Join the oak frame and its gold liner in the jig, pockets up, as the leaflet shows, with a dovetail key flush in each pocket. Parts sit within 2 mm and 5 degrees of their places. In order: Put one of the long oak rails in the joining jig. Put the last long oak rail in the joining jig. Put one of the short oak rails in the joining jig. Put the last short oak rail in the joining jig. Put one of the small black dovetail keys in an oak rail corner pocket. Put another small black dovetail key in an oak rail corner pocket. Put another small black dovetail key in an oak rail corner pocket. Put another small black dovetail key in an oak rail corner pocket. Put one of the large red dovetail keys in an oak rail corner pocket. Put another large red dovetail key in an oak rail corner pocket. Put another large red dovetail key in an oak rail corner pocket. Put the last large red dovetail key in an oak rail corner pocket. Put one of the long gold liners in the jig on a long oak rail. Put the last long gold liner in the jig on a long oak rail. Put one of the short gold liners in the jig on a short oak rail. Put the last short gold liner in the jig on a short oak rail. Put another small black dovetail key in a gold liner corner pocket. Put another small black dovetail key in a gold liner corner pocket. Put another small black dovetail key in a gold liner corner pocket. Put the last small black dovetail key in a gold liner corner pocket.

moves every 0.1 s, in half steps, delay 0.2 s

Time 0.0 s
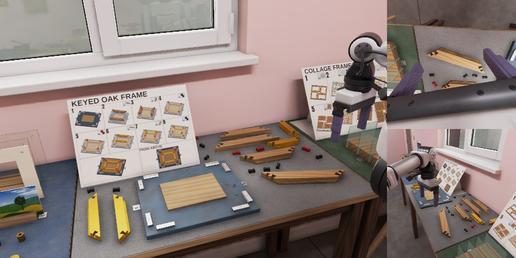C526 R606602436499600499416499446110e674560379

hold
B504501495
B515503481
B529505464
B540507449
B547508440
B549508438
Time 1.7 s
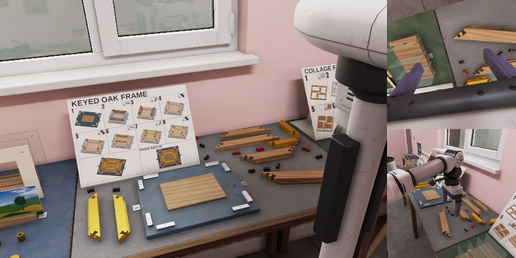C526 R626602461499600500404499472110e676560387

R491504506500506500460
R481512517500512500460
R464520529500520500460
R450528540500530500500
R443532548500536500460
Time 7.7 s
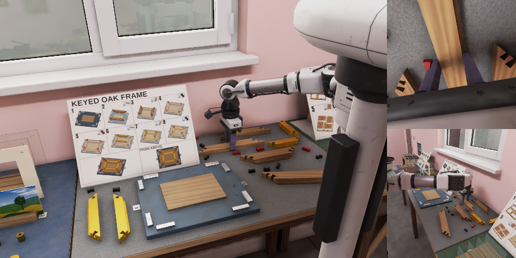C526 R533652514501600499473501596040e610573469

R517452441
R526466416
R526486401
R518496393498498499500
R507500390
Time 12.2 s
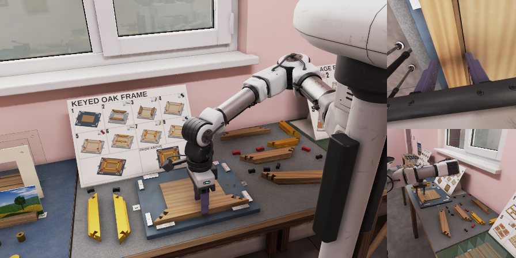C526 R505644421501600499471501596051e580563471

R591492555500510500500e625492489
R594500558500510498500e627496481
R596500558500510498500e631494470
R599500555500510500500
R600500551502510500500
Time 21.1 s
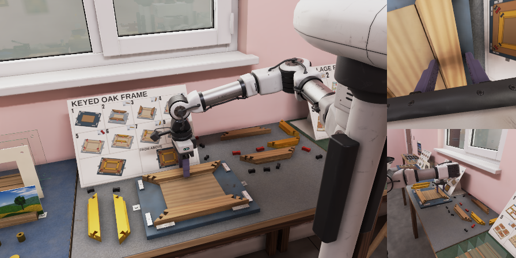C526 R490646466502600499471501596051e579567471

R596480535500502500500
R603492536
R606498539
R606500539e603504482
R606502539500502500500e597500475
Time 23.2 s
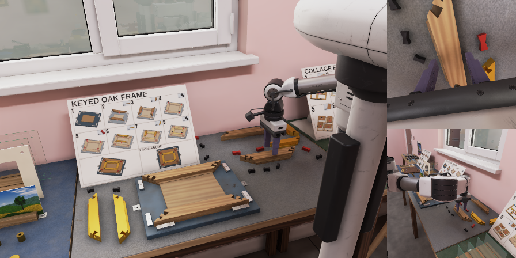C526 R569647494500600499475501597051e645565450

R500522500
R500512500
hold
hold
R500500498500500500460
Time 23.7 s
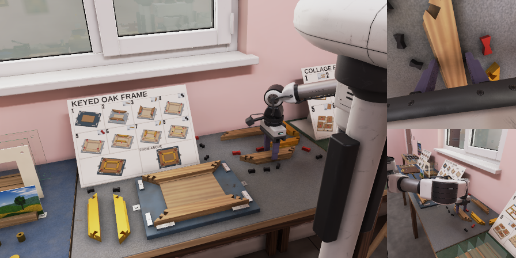C526 R569652494500600500476500597051e645568450

R500500500500500500460
R500500500500500500460
hold
R500500500500500500460
R500500500500500500490
R500500500500500500490
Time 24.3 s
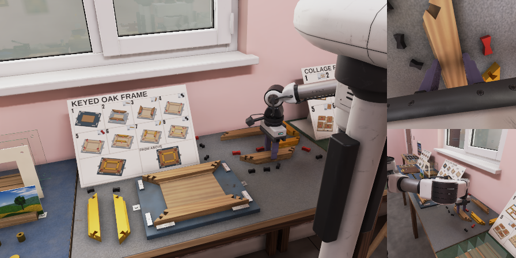C526 R569653494500600500476500597039e645568450

R500500500500500500490
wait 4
R500484500
R498466499
R492444492500506500500
R484434485500516500500
R476452475498526500500
R468478468498532500500
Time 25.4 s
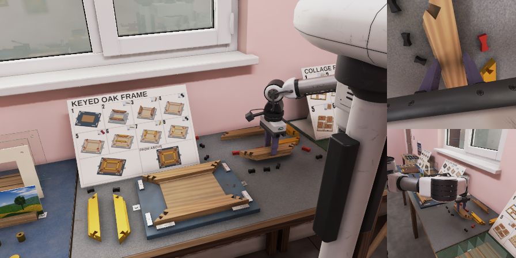C526 R568644493499600500479500598039e645562449

R463494465500536500500
R460498462500538500500
R462500462500538500500
R462500462500538500500
R460500462500538500500
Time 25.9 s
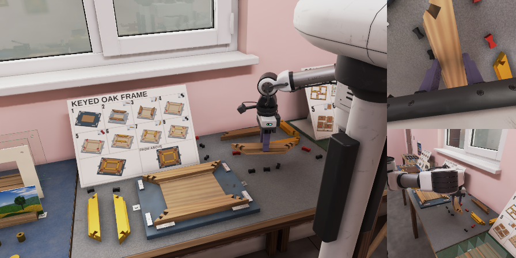C526 R559639484500600499511501599039e641558452

R460500462498538500500
R462500462498540500500
R462498462500540500500
R460498462500538500500
R460500462500538500500
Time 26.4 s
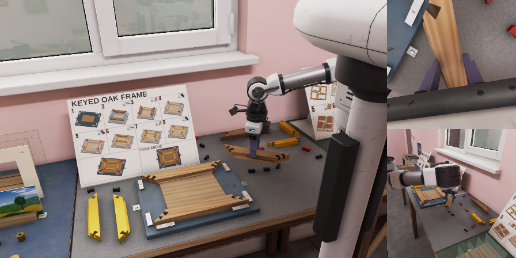C526 R548639474500600499546501589039e634556456

R462500462500538500500
R462498462500540500500e467500516
R460498462500540500500
R460500462500538500500
R462500462500538500500
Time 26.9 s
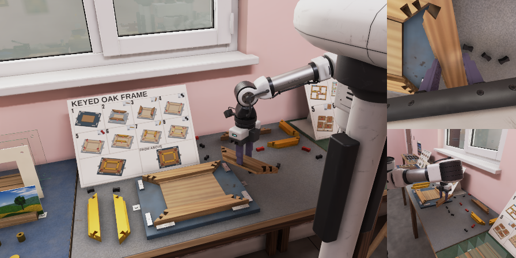C526 R538639463500600499574500567039e624555461

R462500462500538500500
R465502465500536502500
R468506468499532502500
R476512477498524500500
R484516485500516500500
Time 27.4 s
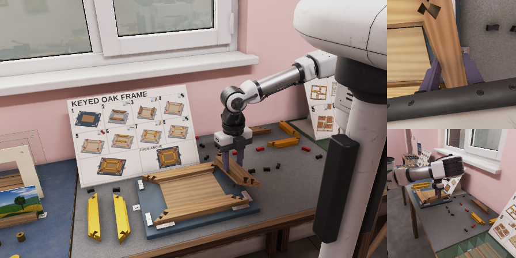C526 R528639454500600500593500538039e614553465

R492510494
hold
hold
R500508502
R502514501500500498500
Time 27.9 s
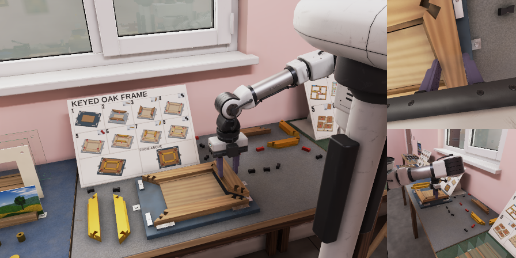C526 R525642451500600499596500528039e611554466

R502518501
R500518500
R498516499
R498514499
R500512500
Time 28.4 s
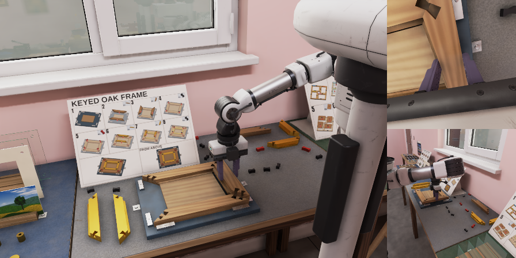C526 R525646451501600499596500528039e609556467

R500510500
hold
R500502500
hold
hold
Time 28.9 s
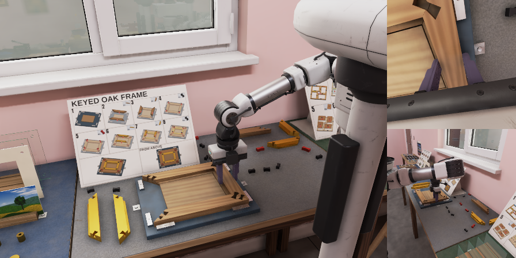C526 R525648451501600499596500528039e609558467

R500502500500500500511
hold
hold
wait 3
R500486502
R503470505500498502500
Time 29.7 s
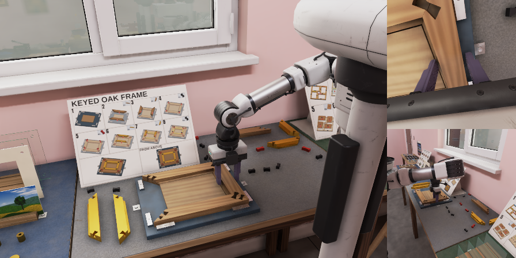C526 R525649451501600499596500528050e609558467

R510462524503488503500
R516464543503476505500
R520478559504470507500
R523492562504468509500
R524498566507468511500
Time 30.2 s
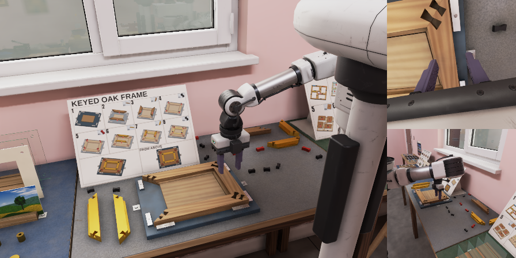C526 R528641459496600501591503542050e617554464

R524500566507466511500
R522500569506466509500
R522500569506466509500
R524500568507464511500
R524500566507464511500
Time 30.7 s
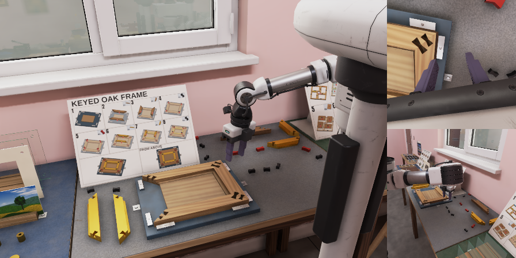C526 R534641477486599504573508568050e629559460

R524500566506466509500
R524500566506466509500
R524500566505466511500
R524500566505464511500
R524500566507464511500
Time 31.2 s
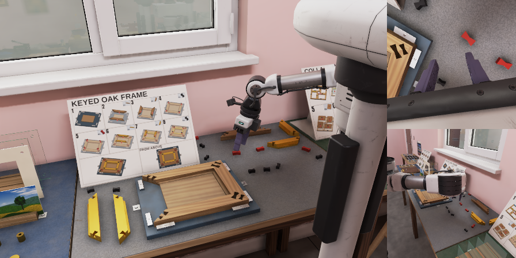C526 R540641495475597502546510588050e637567457

R524500566507466511500
R526498566506466509500
R523498564506464509500
R523500564507464511500
R523500564507466511500
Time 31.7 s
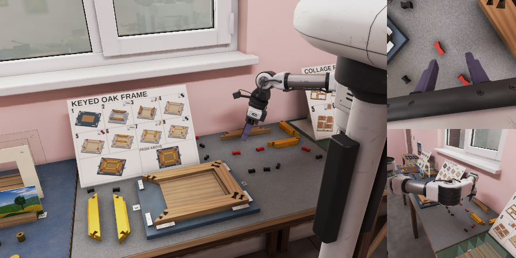C526 R547641513466594497514508599050e637576457

R523500562506468509500
R522502559506468509500
R521512555506470509500
R516522552506474507500
R502526555503484503500
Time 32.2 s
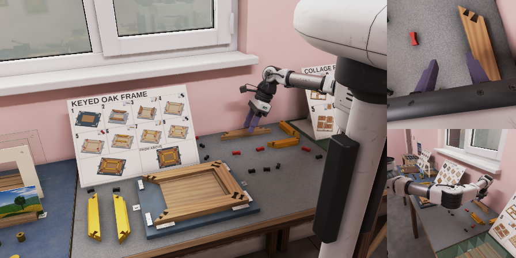C526 R553642529459591490483503599050e630583461

R490524554
R486516546502500500500
R490506535
R494502520
hold
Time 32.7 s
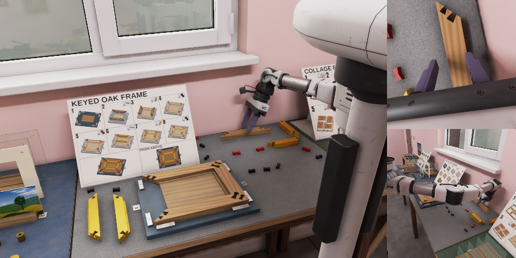C526 R552647542458590488476502597050e616586467

hold
hold
R500512500
R500522500
R500528500
R500524502
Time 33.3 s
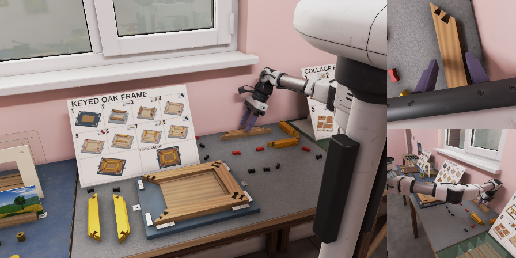C526 R552649543459590489476501597050e615588467

R500514500
hold
hold
R500500500500502500460
R500500500500502500460
